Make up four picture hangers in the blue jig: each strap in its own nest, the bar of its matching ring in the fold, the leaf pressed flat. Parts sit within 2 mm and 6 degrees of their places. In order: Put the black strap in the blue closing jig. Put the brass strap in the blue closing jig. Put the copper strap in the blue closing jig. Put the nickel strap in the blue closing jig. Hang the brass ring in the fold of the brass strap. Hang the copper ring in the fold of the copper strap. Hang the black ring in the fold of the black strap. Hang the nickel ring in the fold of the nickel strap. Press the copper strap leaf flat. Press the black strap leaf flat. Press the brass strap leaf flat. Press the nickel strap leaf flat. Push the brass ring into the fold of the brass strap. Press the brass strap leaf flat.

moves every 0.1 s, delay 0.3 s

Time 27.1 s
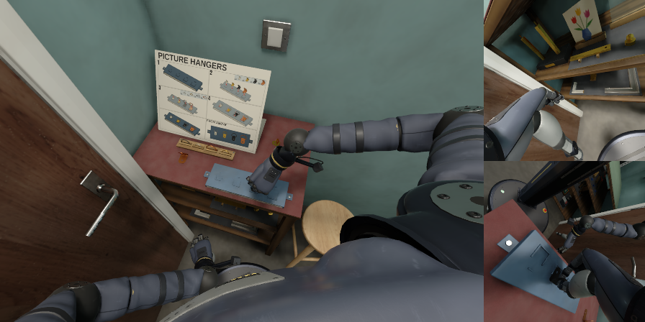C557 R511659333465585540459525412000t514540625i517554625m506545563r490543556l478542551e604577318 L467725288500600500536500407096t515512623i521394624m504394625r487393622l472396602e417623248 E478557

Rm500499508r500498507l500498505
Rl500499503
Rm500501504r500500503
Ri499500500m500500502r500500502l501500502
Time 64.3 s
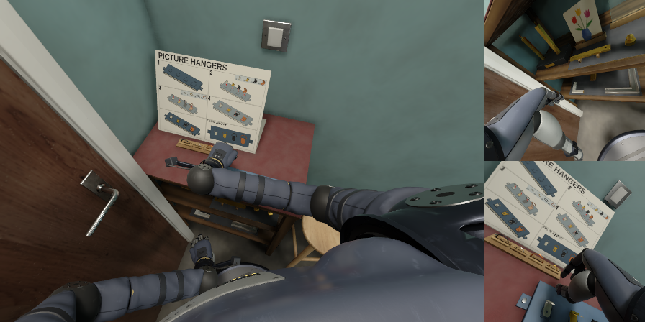C557 R482651353501597526533475591004t515532625i515561626m507543574r490540566l479539559e552623300 L467725288500600500536500407096t515512623i521394624m504394625r487393622l472396602e417623248 E479557

R503512520488498501500
R501514509493499500500e498495507
R500510502497499500500e499497503
R500503501499500500500e500499501
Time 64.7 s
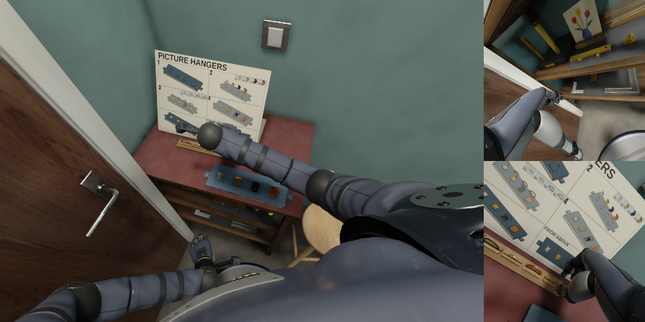C557 R484653368499600501530499595004t515533625i515561626m507543574r490540566l479539559e550618308 L467725288500600500536500407096t515512623i521394624m504394625r487393622l472396602e417623248 E479557

hold
hold
hold
R500505499
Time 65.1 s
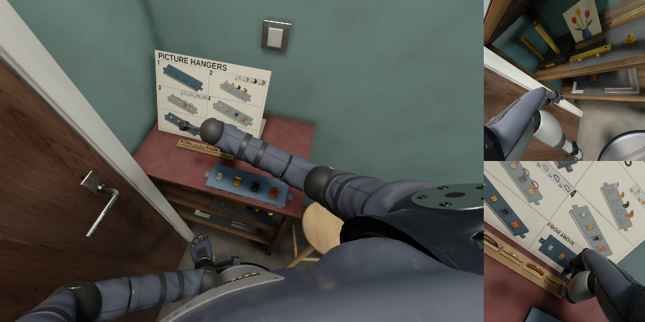C557 R484657369500600496529504595004t515533625i515561626m507543574r490540566l479539559e549617310 L467725288500600500536500407096t515512623i521394624m504394625r487393622l472396602e417623248 E479557

R500511499
R500511500
R500507500501500501500
R500504500
R500502500500500500500
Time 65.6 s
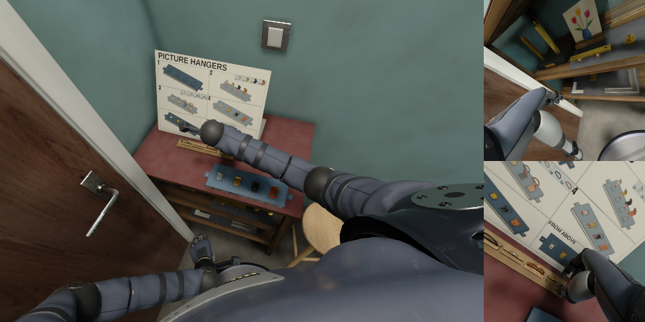C557 R484659369500600496530504595004t515533625i515561626m507543574r490540566l479539559e549617309 L467725288500600500536500407096t515512623i521394624m504394625r487393622l472396602e417623248 E479557

hold
Rt500504500i501495500
Rt500505500
Rt500505500i501494500
